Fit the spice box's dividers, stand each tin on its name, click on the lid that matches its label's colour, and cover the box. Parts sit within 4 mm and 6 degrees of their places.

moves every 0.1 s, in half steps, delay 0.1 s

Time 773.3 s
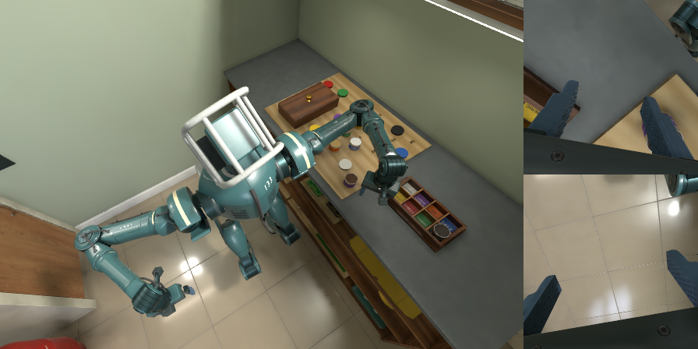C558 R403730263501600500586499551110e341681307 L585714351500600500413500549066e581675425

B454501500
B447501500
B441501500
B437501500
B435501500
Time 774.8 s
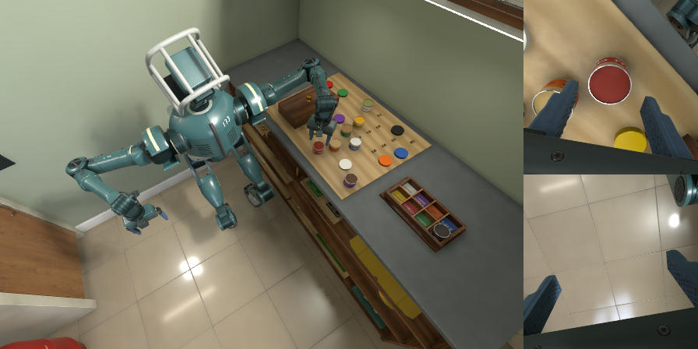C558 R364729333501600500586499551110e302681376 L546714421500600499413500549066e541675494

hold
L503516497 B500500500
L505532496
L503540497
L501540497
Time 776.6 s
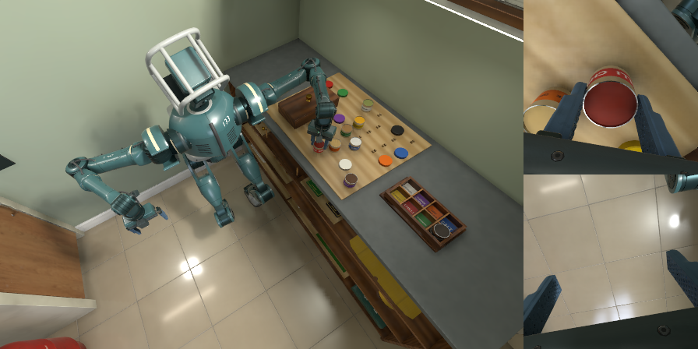C558 R364730333501600500586499551110e302681376 L547719419500600500413500549050e542675494

L522448491500496500500
L539462484500494500500
L570476471500490500500
L598490460500486500500
L611498455500484500500
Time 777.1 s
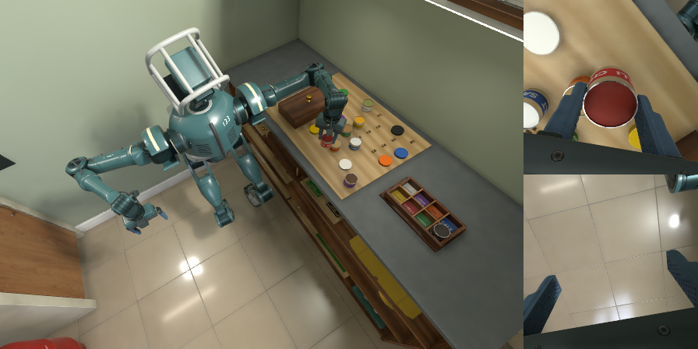C558 R364730333501600500586499551110e302681376 L559708414499600499410500543050e548679482

L613500454499482498500
L612502452500482496500e525512417
L610502453500484496500
L591506463499486498500
L564516476499490498500
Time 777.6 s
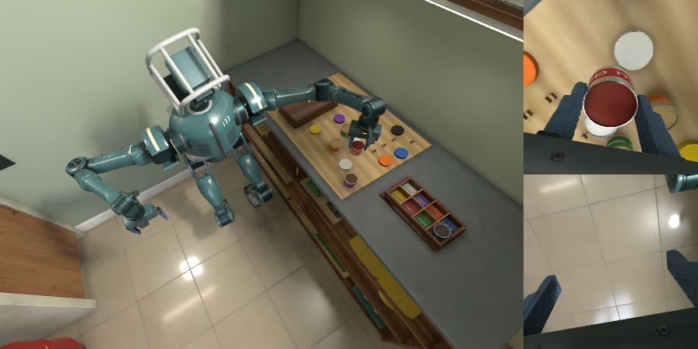C558 R364730333501600500586499551110e302681376 L588708402499600500404499529050e554683460

L535522486
L517526493500498496500
L506518500
L502506499500500500500
L500500500
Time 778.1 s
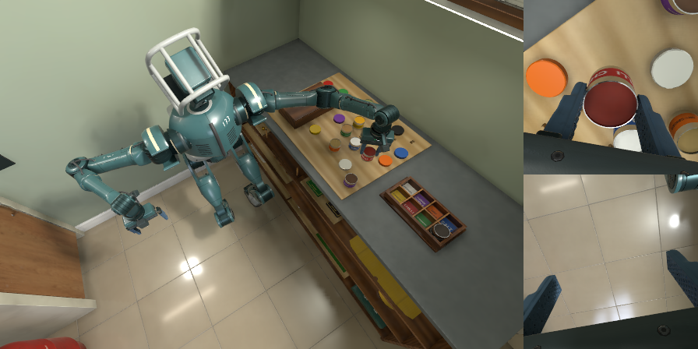C558 R364730333501600500586499551110e302681376 L595714399500600500403500525050e554684457

hold
hold
hold
B502500500
B511500500
B524500500
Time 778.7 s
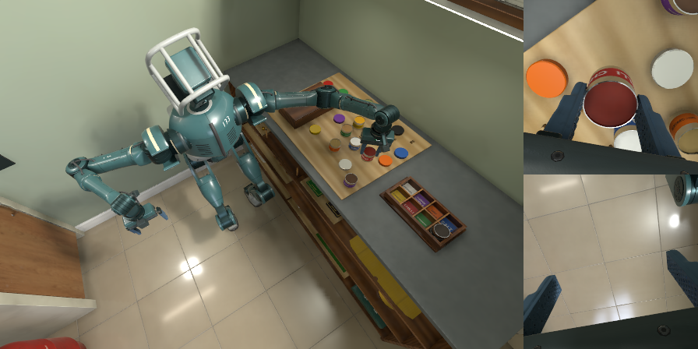C558 R365729331501600500586499551110e303681374 L596713398500600499403500525050e555684455

B537499500
B547499500
B555499500
B560499500
B562499500
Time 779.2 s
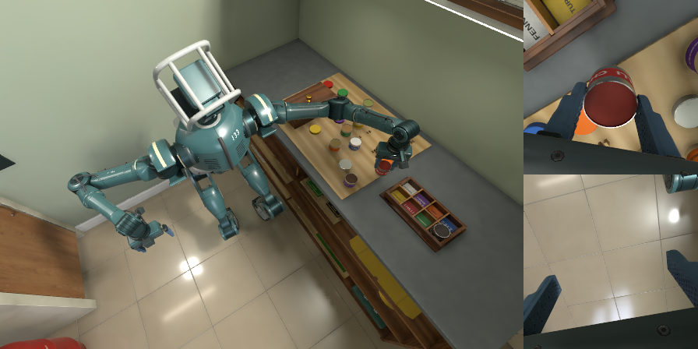C558 R378730308501600500586499551110e316681351 L609714375500600500403500525050e568684432

B562499500
B559499500
B553499500
B544499500
B534499500
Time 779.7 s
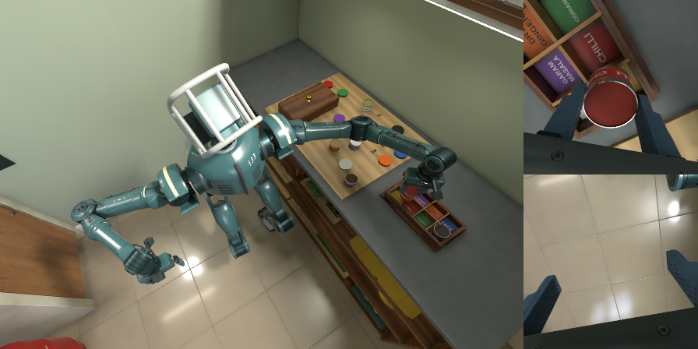C558 R393730281501600500586499551110e331681325 L624714347500600500403500525050e583684405

B522499500
B510500500
hold
hold
hold
